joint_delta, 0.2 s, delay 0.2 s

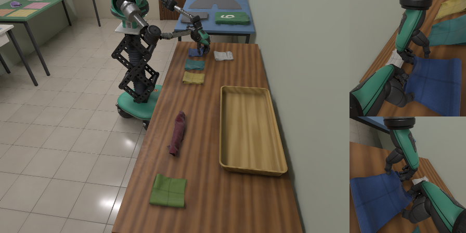R joints 54 35 -69 84 53 -47 9, 548 -80 815, -1 -2 -100, 78 63 -2, 27, tips 14 26 124, 21 68 125, 4 68 125, -12 68 122, -28 70 109. L joints 54 26 -69 81 46 -51 16, 547 21 812, -2 1 -100, -79 61 3, 26, tips 15 -26 124, 21 -67 125, 4 -68 125, -12 -68 122, -28 -70 110. Torso joints 300. Base. Camera 607 -1836 1680, -13 74 -66, 99 14 -3

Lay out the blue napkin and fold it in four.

R489540516547490528517505t500497500i500503500m500501500r500502500l500503500 L487541518556478521523505t500502500i500498500m500498500r500498500l500498500 B500500500
